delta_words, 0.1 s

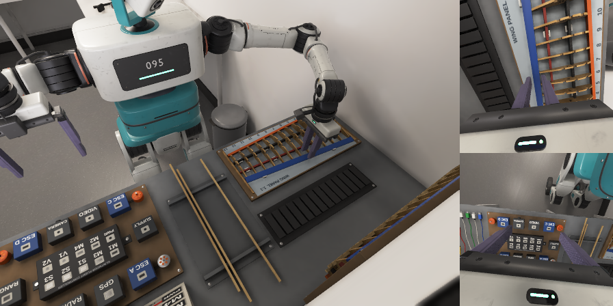R -425 483 374, 0 100 0, 88 0 47, 128. L 282 687 578, 0 100 0, -43 0 90, 27. Base. Camera 1535, 1 77 64, 100 -1 0

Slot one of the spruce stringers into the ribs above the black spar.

R right 0 L left 22 up 14 near 17 ccw 8 close 14 B500500500
